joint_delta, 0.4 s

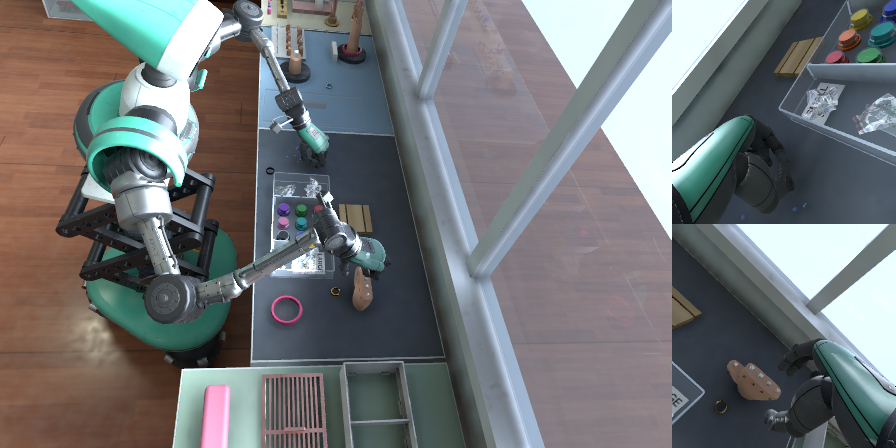R joints 58 61 -20 101 68 -83 7, 580 -341 926, 0 1 -100, 97 26 0, 54, tips 15 12 124, 24 81 125, 7 81 125, -10 40 67, -21 39 60. L joints 91 65 -94 130 47 -55 50, 470 128 774, 1 0 -100, -89 46 -1, 0, tips 17 -40 106, 19 -51 107, 6 -44 66, -10 -41 59, -21 -41 53. Torso joints 152. Base. Camera 398 -930 1827, 11 62 -78, 99 0 14

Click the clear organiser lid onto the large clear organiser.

R500500500500500500500499t500500500i500500500m500500500r500500499l500500500 L529509529516557469480500t500498499i500501499m500500501r500499501l500500501 B500500500
